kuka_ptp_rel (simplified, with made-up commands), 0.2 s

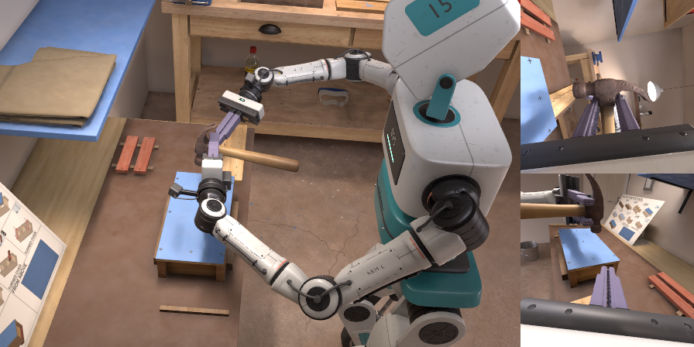R joints 41 63 -47 89 -46 44 -73, 571 -224 973, 46 82 -34, 87 -50 0, 3. L joints 52 16 -48 71 126 -51 14, 563 -113 1063, 7 -100 -1, -1 -1 100, 31. Torso joints 370. Base. Camera 457 1022 1974, -1 -75 -66, -100 -4 6

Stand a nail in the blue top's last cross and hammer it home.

R: PTP_REL {A1 2.51, A2 -2.34, A3 -3.18, A4 1.68, A5 -3.41, A6 -3.56, A7 3.76}
R: GRIP(0.0)
L: PTP_REL {A1 0.03, A2 -0.11, A3 -0.06, A4 -0.08, A5 -0.08, A6 0.06, A7 0.01}
L: GRIP(0.4)
